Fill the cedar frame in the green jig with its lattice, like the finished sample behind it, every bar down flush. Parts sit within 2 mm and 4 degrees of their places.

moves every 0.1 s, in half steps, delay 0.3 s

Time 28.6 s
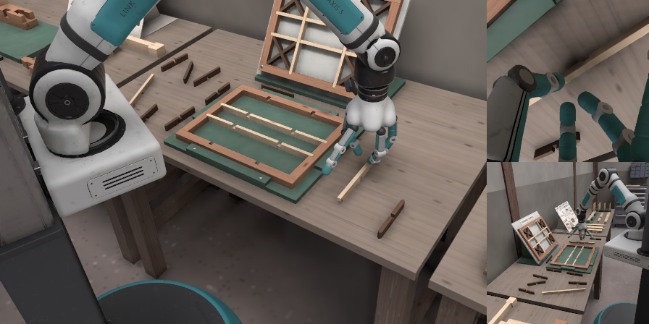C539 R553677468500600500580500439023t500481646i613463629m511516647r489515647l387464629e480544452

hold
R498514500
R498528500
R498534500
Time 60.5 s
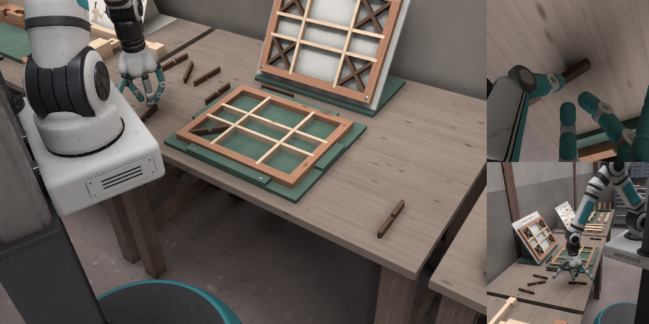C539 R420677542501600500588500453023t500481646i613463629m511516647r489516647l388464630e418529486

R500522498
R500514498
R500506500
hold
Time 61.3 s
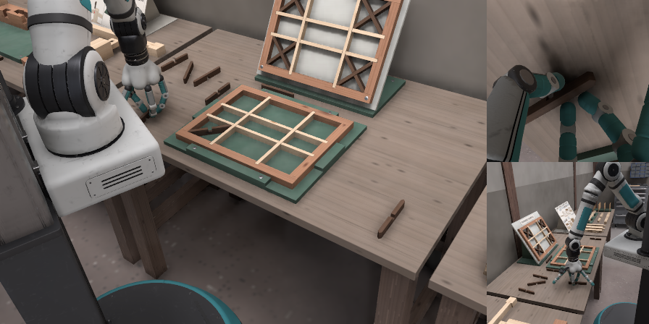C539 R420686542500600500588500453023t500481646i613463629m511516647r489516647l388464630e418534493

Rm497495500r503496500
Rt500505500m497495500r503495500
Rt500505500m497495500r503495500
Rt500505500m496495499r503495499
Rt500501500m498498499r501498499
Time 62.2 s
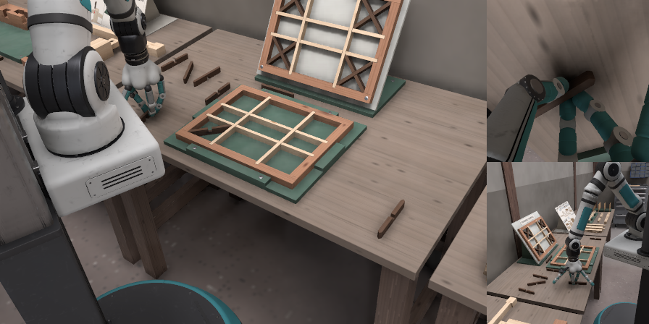C539 R420686542500600500588500453009t500488648i613463629m507510648r493510647l389464631e418534493

R500480498i494502505l506502505
R502466496500498502500t500519487i494502505l506502504
R506452494500496500500i494502504l506502504
R523450485500490500500i494502504
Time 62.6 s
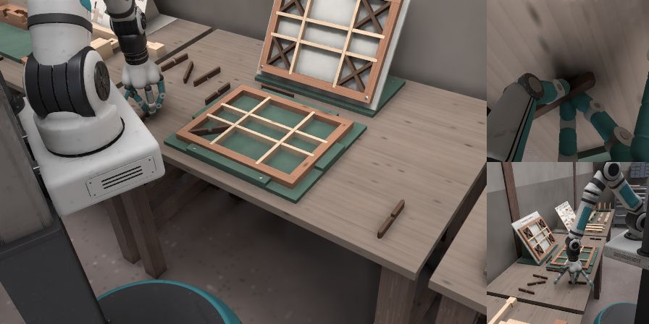C539 R420685542500600500588500453005t500489646i606465635m506509646r494509646l396466637e418533492

R552454469502482500500i495502503m490485489l505502503
R572468458502474500500i494502503l505502503
R575482453502468498500
R574492456502464498500i495502503r510485489l504501502
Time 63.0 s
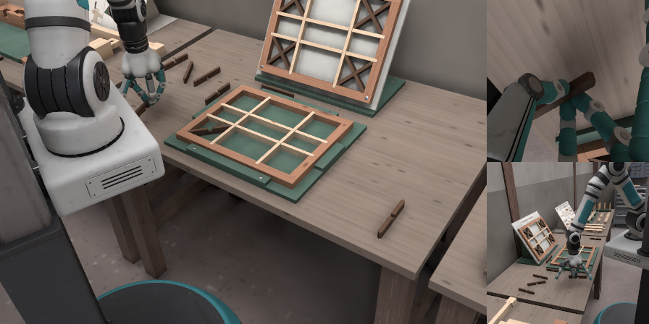C539 R423676540500600500591500458005t500489646i599468640m506509646r494509646l402468641e419528485

R570496458502462498500i495502502
R572498458504462498500
R577500451502464500500l503501501
R577502451502468500500
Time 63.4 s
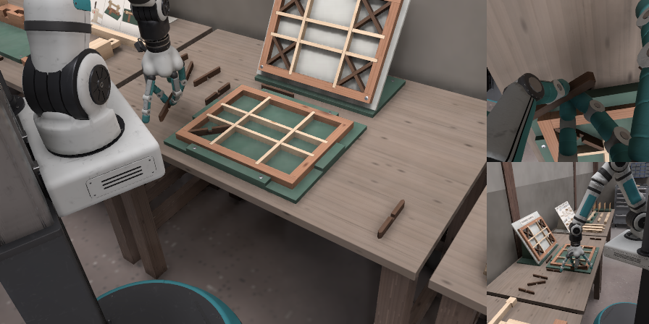C539 R441672530500600503599500485005t500489646i591470644m506508646r494508646l408470644e426524475

R574506456502474498500
R558508465502484498500
R539508476500492498500
R519506487
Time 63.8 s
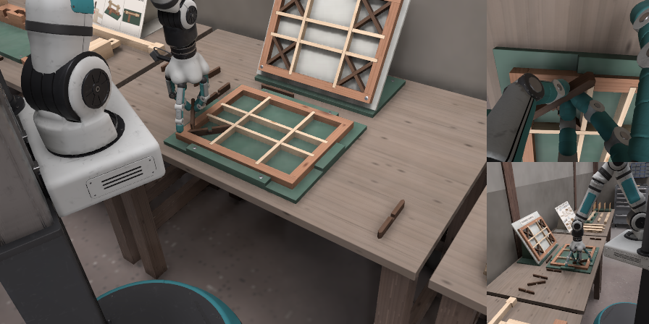C539 R455673521499600505600501506005t500489646i589471645m506508646r494508646l410471645e431523471

R506504494
hold
R500498498
hold
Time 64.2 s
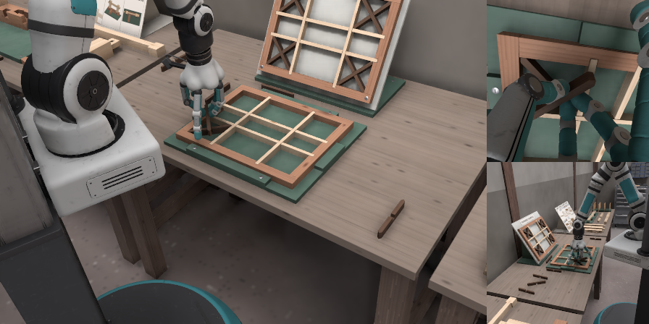C539 R462675517499600505599500512005t500489646i589471645m506508646r494508646l411471645e436523470

hold
R500504498502498500500
R498512498
R498514496502500500500r509484489
R500512498504500500500
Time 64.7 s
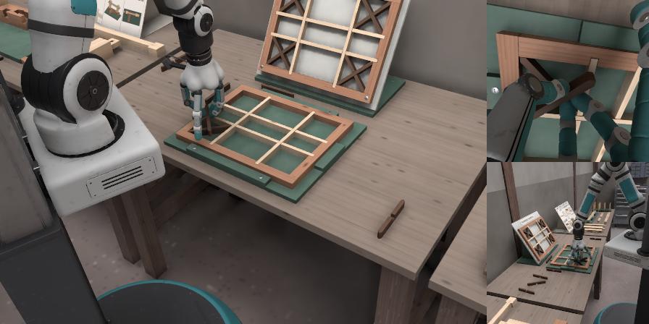C539 R462675517500600505599500512005t500489646i589471645m506508646r494508646l411471645e436524471

R500508494
R500504492500500500500
R500502494496500498500
R500504498494498498500
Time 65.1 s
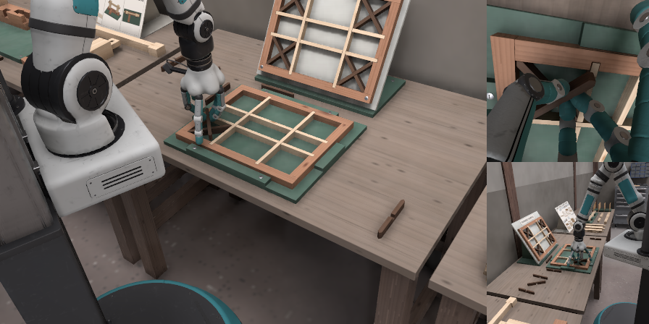C539 R462678517500600507599499512005t500489646i589471645m506508646r493508646l411471645e437525472

R500504500494500498500
R500504500496504500500
R500506500496502500500
R500510500
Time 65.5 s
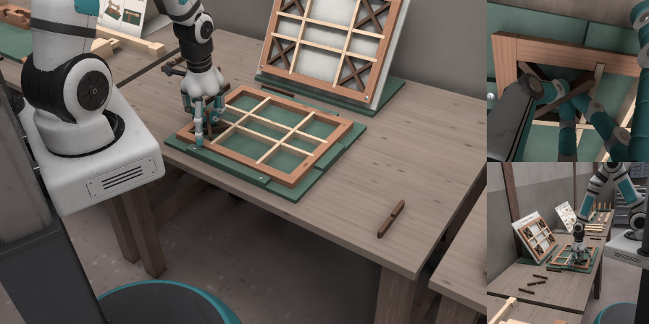C539 R462679516500600504599499513005t500489646i589471645m506508646r494508646l411471645e438525474

R498514500498498498500
R498514498
R498508498498500500500
R500502498
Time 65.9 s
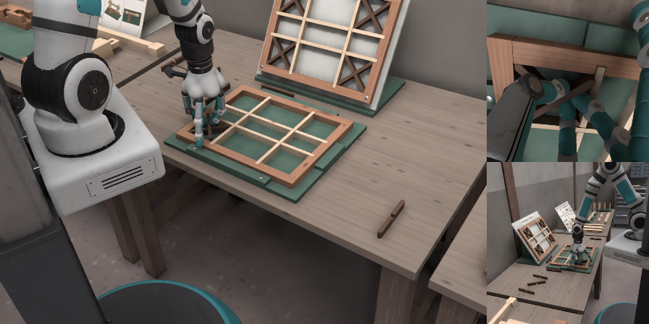C539 R462681517501600501599499512005t500489646i589471645m506508646r493508646l410471645e439527477

Rm491485489
hold
Rt500515491m493488492r507488492
Rt500505497m498496497r502496497
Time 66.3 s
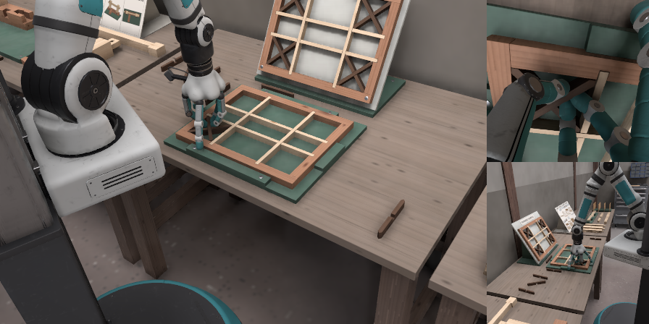C539 R462683517501600500599499512005t500489646i589471645m506508646r494508646l409470644e440528478

Rt500499500m500501500r500501500l500500501
Rl500501500
Rm500501500r499500500l501500500
Rt500500499m501501500r499500500l499500499
Rt500497500i503499499m503503500r498502500l497499498
Rt500496500m504504500
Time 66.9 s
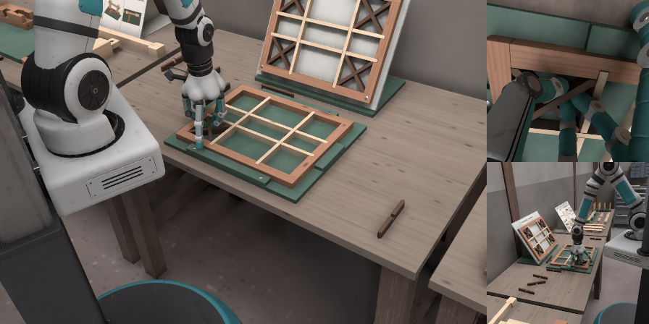C539 R462683517501600500599499512009t500487646i589471645m507510646r493510647l409470644e440528478

Rt500497500r498502500
Rt500501500m504504501r498502500
Rm504504502r498502500
Rt500501500m504504502
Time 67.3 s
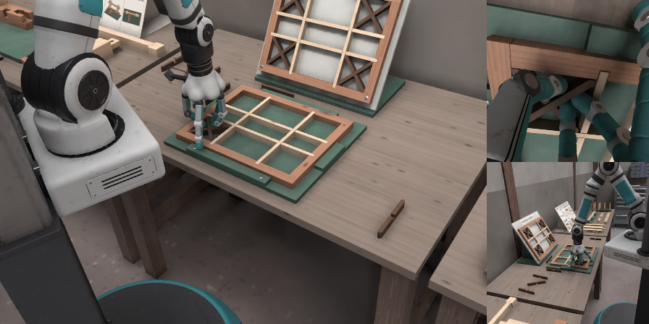C539 R462683517501600500599499512012t500485646i591471644m507510645r492511646l407469643e440528478

Rm505505503r497502501l500500501
hold
hold
R500488498t500497500i508497495m507508503r495505501l494498496
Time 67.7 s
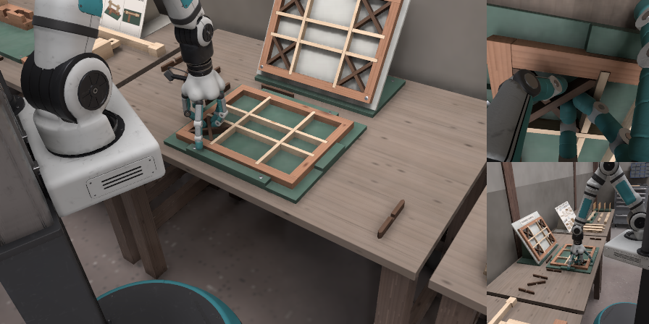C539 R462683517501600500599499512013t500485646i592470644m508511645r492512645l406469642e439528478

R500476500t500496501i513496492m508509504r494506502l489497493
R503462512500506500500i515495490m507508503r497504501l486496490
R504456528500514500500t500498500i513496491m502502501r501500500l489497491
R507462558500526500500t500499500i509497493m497497499l492497493
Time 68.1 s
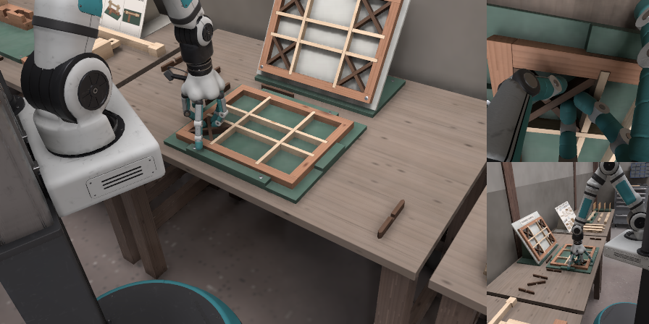C539 R462682517501600500599499512017t500484646i593470643m510514646r490514646l405469642e439528477

R511474585500538500500
R514486601500552502500i502499498m497497499
R514496605500560502500l499500499
R514500605502560502500l499500499
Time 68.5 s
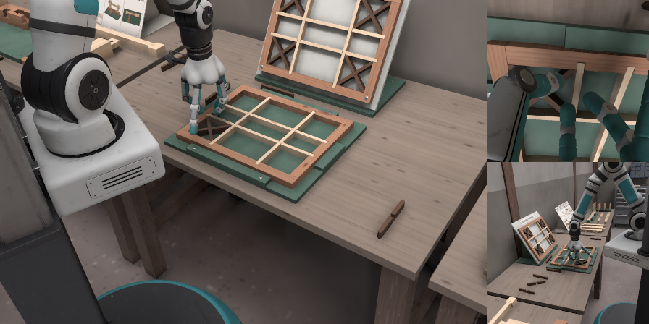C539 R463674523501600500600499502027t500481646i611464631m515519648r488517647l391465632e436525475

R514502603502556500500
R512508593502544500500
R509514578502530500500
R507516550502516500500
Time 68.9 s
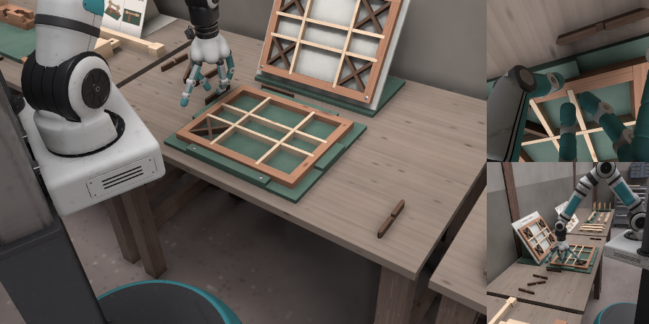C539 R466672546500600499592500462024t500481647i612463630m512516647r489516646l388464630e438532486

R503516524502506500500
hold
R500502500
hold
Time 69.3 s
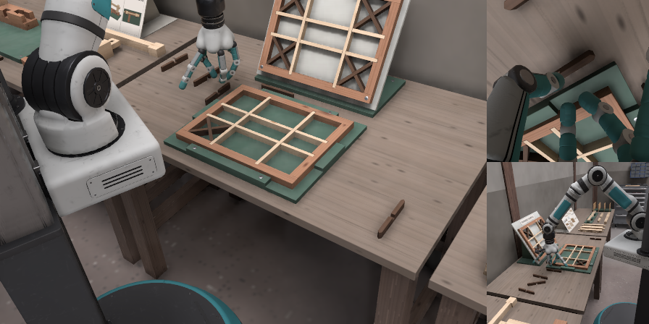C539 R469675563500600499580500441024t500481647i612463630m512516647r489516646l387463629e440541496

hold
R500512498
R500528498500502500500
R498534496
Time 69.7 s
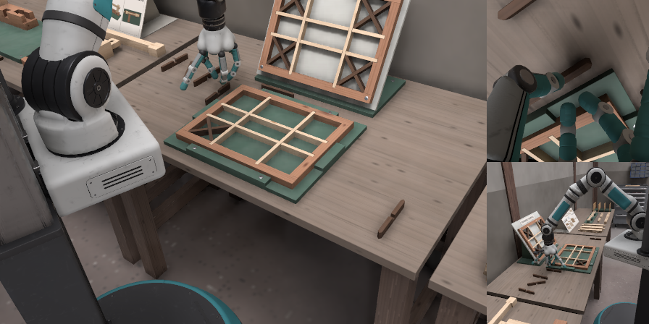C539 R469677564500600500580500440024t500481647i612463630m512516647r489516646l387463629e441542497

R498530498
R498522498
R500514498
hold
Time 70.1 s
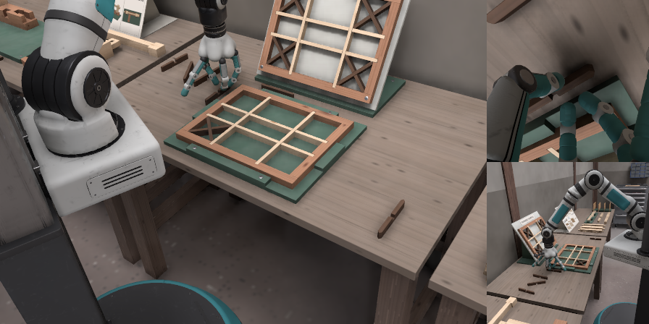C539 R469683564500600500580500439024t500481647i612463630m512516647r489516646l387463629e442545499

R500500496
hold
hold
Rt500502500m499498500r501499500
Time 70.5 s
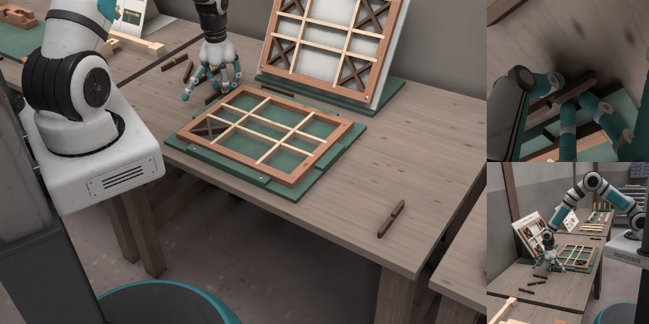C539 R469686564500600500580500439024t500481647i612463630m512516647r489516646l387463629e442547501

Rt500505500m497495500r503496500
Rt500505500m497495500
Rt500505500m496495500r503496500
Rt500505500m496495499r503496500
Rt500505500m496495499r503496500
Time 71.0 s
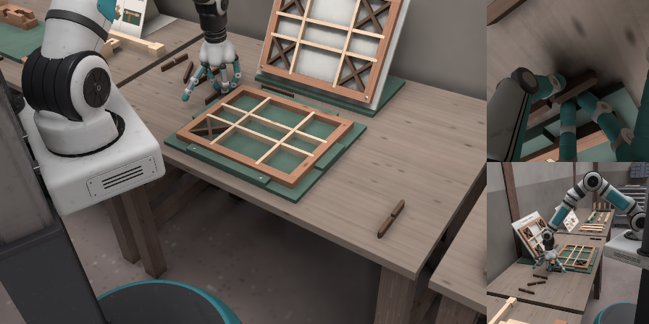C539 R469686564500600500580500439018t500484647i612463630m510514647r490514647l387463629e442547501

Rt500501500m499499500r503495500
Rt500504498m497496498r502497498
Rt500513492i498501502m493490493r506491493l504501504
Rt500520487i495502504m489485488r510486489l506502505
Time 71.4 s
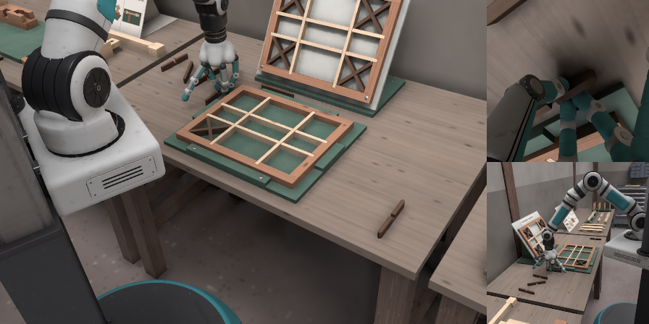C539 R469686564500600500580500439009t500488648i612463630m507510648r493510648l387463629e442547501

R500496498t500522485i492503506m488484487r511485488l506502505
R500486498i493502506l506502505
R500472498500498500500i496501503m489484487l506502505
R502456496500494500500i498500501l506502505
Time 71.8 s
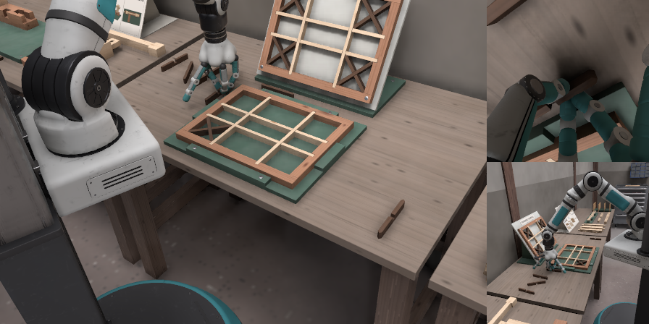C539 R469686564500600500580500439006t500489646i608465634m506509647r494509646l392465633e442547501

R507446490502484498500l506502504
R520448473502466498500i497501502l506502504
R536460458502448498500i496502503l505502503
R543476451504436500500i496502503l505502503
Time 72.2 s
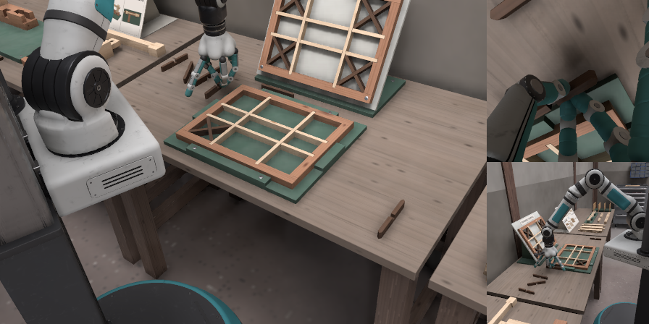C539 R469679564500600500582500442005t500490646i600467639m506509646r494509646l398467638e442544499

R545490449504432500500
R545498447504438500500i500500499l504501502
R543504447502450500500
R534508460502468500500i499500500l503501501
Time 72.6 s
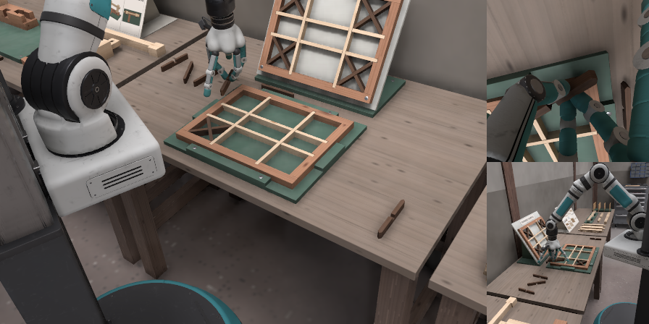C539 R477672555500600503598500478005t500490646i597469642m506509646r494509646l405469642e443537491

R520510473500482500500i495501502m490483488l503501501
R509506487i494502503l503501501
R502500496500498498500
R500498498i497501502r510485488
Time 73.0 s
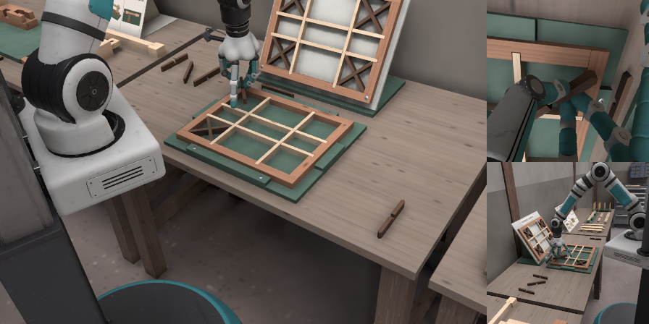C539 R485674546499600505600501510005t500490646i596469642m506509646r494509646l409470644e447536486

hold
R500500498502500500500
R498506498506502500500
R498512496508502502500
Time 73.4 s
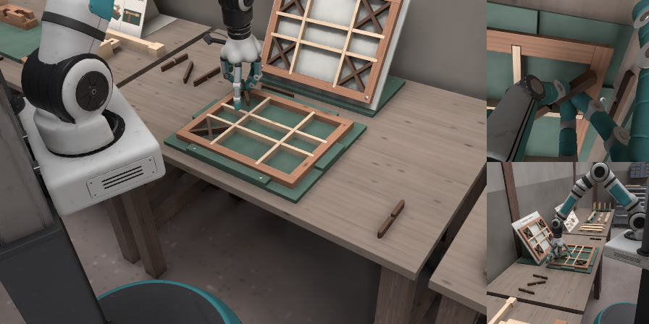C539 R486674545500600505599500512005t500490646i590471645m506509647r494509646l411471645e448536486

R498512496508502502500
R500510496
R500506494
R500504492
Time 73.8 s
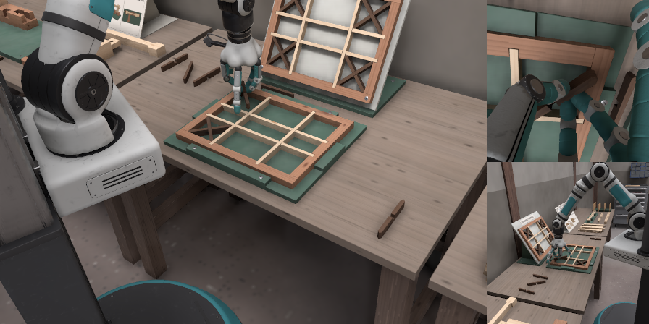C539 R485677545499600509599500511005t500490646i589471645m506509647r494509646l411471645e448536485

R500502494496498498500
R500504498494498498500
R500504500494500498500
R500504500496504500500
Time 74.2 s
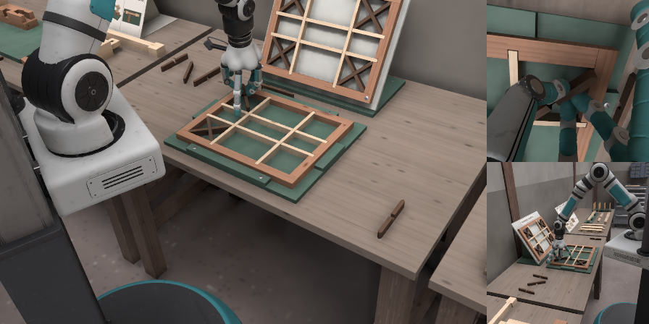C539 R485678545499600510599500511005t500490646i589471645m506509647r494509646l411471645e449536486

R500506500496502500500
R498510500
R498512500498498498500
R498512498
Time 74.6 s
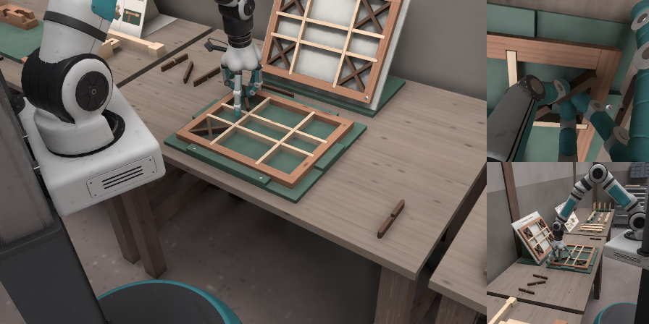C539 R486680545500600505600500510005t500490646i589471645m506509647r494509646l411471645e449538487

R500508498498500500500
hold
hold
hold
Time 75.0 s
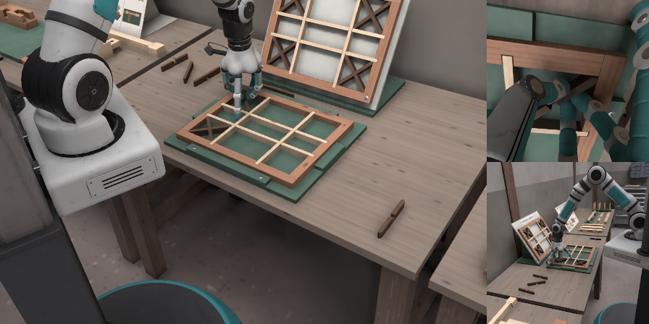C539 R485682545500600503599499511005t500490646i589471645m506509647r494509646l411471645e450540489

hold
Rt500516490m492487491r507489492
Rt500506497m497495497r503496498
Rt500499500m500501500r500501500
hold
Rt500500499m500500499r500500499
Rt500500499m501500499r500500499
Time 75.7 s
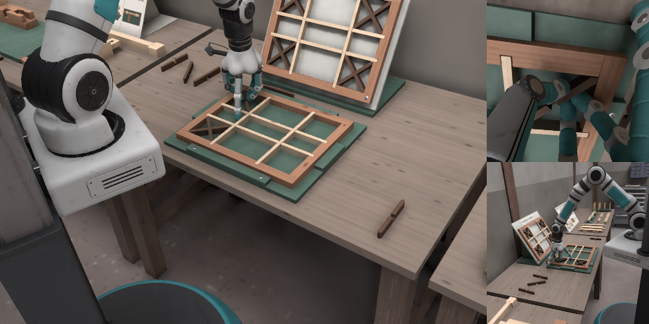C539 R486683545500600503599500510007t500489647i589471645m507509647r494510647l411471645e450540490

Rt500498499m502502499r498502499
Rt500496500m502503500r498502500
Rt500496500
Rt500498500m502503501
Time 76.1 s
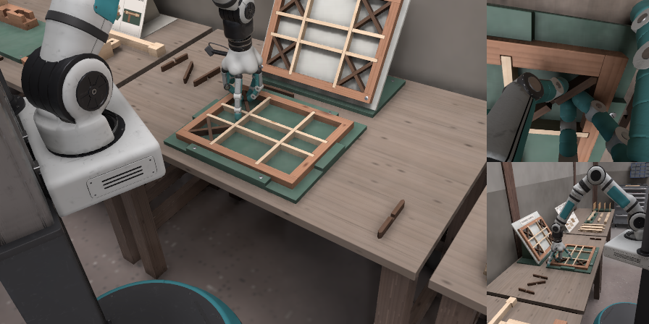C539 R486683545500600503599500510010t500487647i589471645m508510647r493511646l411471645e450540490

hold
Rt500501500m502503501
hold
Rm503504502
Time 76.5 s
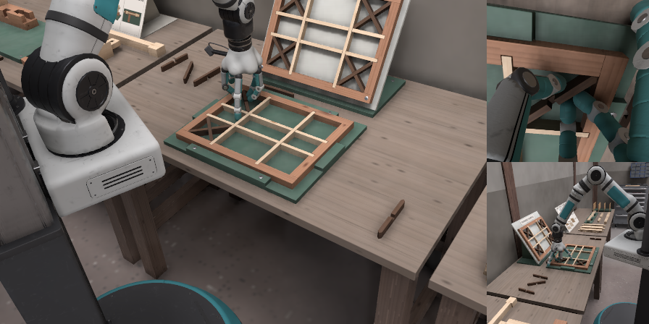C539 R485683545500600503599500510015t500483646i589471645m508511646r491512646l411471645e450540490

hold
R500496498t500498500i506498497m504506502r499502500l494498497
R500486498t500497500i513496492m506508502r498503500l487496493
R498474500i513496492l487496492
R489462511500506500500t500498500i513496491m505506502l487496491
R475456523500516500500i512496491m500500501l489496492
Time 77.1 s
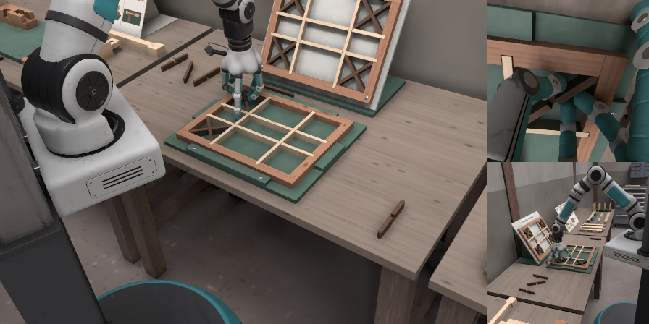C539 R485682545500600503599500510016t500484646i591471645m509512646r491513646l410471644e450540490

R455460547500532500500i509497493m498497499l492497494
R438474568498546500500i505498495r499500500l495498495
R430488576498556500500i502499498
R430496576498564502500i502499498l496499497
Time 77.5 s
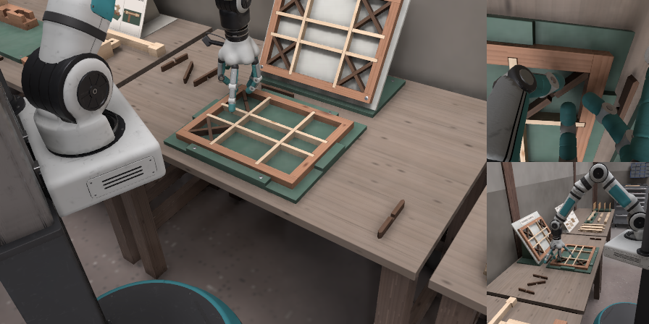C539 R482674549500600503600500502025t500481646i609465633m514519648r489515646l391465633e445536488

R430500576498566502500m499499500l496499496
R428502576500562502500
R434506570500550502500i501500499
R445512559500534502500
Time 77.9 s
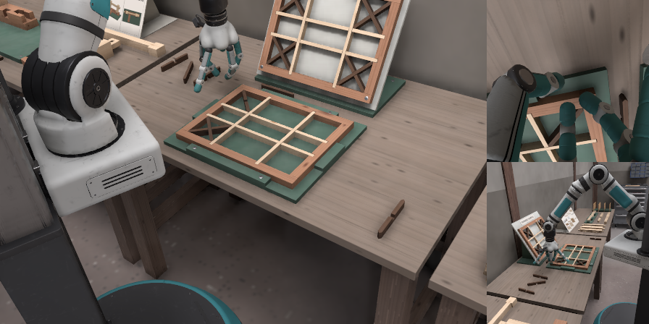C539 R469672563501600501594499466024t500480646i611464631m512517647r488515646l390464632e440539494

R464516538500518500500
R479516519502508500500
R492510506
hold
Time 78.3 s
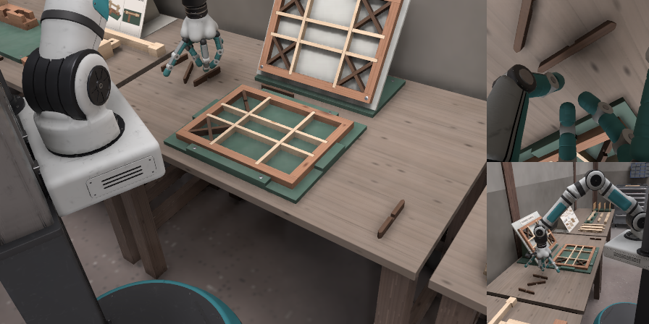C539 R456674579500600500575500434023t500480646i612463630m511516647r488515646l387463629e434546503

R498498498500500500500
hold
hold
R500512496
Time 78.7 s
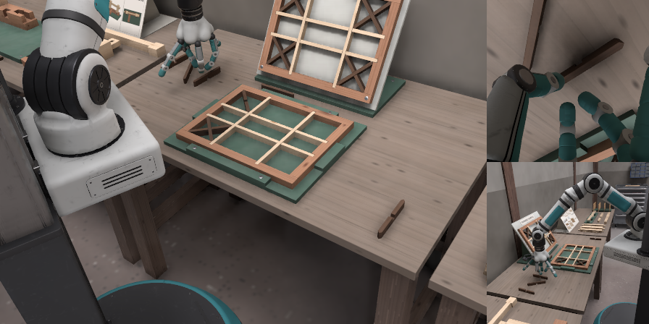C539 R453677582500600500573500432023t500480646i611464631m511516647r488515646l387463629e433549505

R500528496
R500534496
R500530498
R500522498
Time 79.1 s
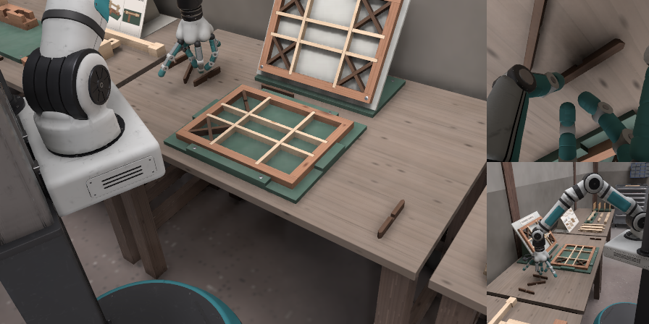C539 R453678582500600500573500432023t500480646i611464631m511516647r488515646l387463629e433549506

R500514498
R500504498
hold
hold
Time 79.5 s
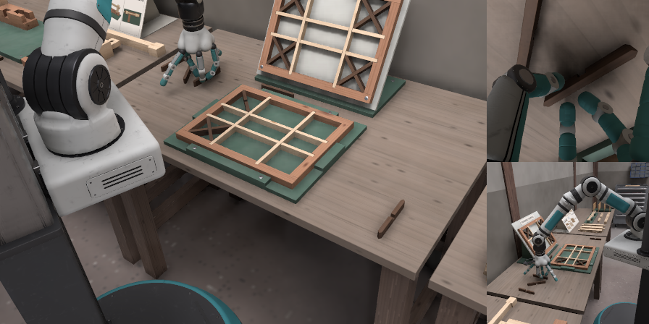C539 R453685581500600500573500432023t500480646i611464631m511516647r488515646l387463629e434553509

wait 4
R498496498
hold
hold
R500498498
Rt500501500m499498500r501500500
Rt500504500m497496500r503497500
